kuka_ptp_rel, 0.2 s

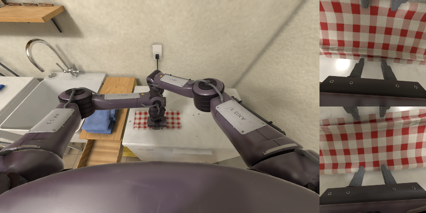R joints 76 -9 -109 38 -72 8 -41, 535 15 880, -9 0 -100, -1 100 0, 45. L joints 69 16 -99 90 -75 -22 163, 404 17 877, 2 0 -100, 1 -100 0, 45. Torso joints 843. Base. Head 0 56. Camera 128 1 1542, 55 0 -83, 0 -100 0

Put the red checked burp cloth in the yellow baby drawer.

R: PTP_REL {A1 -1.09, A2 -1.04, A3 -0.88, A4 -2.34, A5 0.82, A6 0.48, A7 -0.90}
L: PTP_REL {A1 -0.82, A2 -0.22, A3 -0.45, A4 -1.26, A5 1.05, A6 -0.28, A7 -1.16}
